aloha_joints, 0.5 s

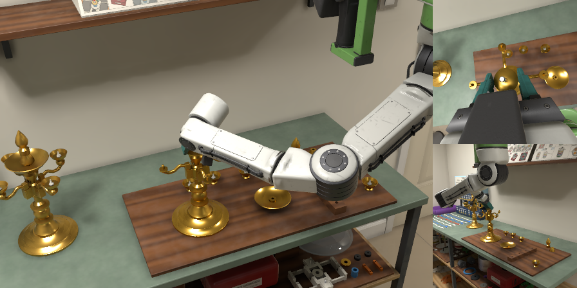R joints -112 68 80 79 -90 -65 40, 655 504 275, 61 0 -79, 0 -100 0, 53. Torso joints 597. Base. Camera -475 847 1035, 79 -28 -54, -36 -93 -4
[-1.948, 1.180, 1.396, 1.379, -1.564, -1.129, 0.699, 0.56, 0.597, 0.000, 0.000, 0.000]

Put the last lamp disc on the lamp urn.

[-1.947, 1.180, 1.396, 1.378, -1.564, -1.129, 0.699, 0.68, 0.597, 0.000, 0.000, 0.000]
